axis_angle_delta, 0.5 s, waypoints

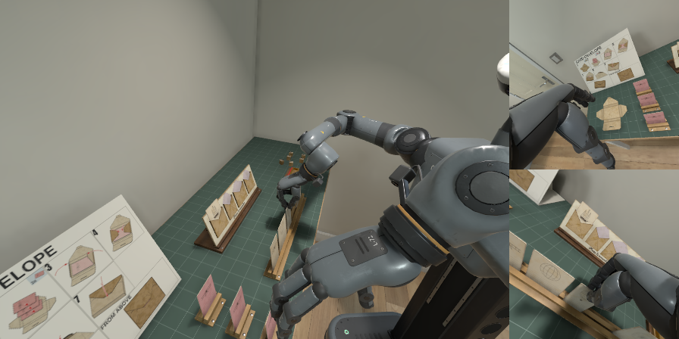R 473 -223 111, -7 3 -100, 91 -41 -8, 0, tips 17 40 123, 24 52 124, 6 52 124, -13 40 64. L 544 269 336, 0 0 -100, -100 0 0, 96, tips 17 13 122, 29 -106 123, 6 -107 125, -18 -107 121. Base. Camera 661 456 644, -8 -87 -49, -100 7 4

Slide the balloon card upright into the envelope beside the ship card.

right position: 1.2 -0.5 3.9; thumb: 0.4 2.6 -1.2; index: -0.1 -1.5 -0.6; middle: 0.0 -1.2 -0.7; ring: 0.0 0.0 -0.5
left position: 0.0 0.0 0.0
base: 0.0 0.0 0.0
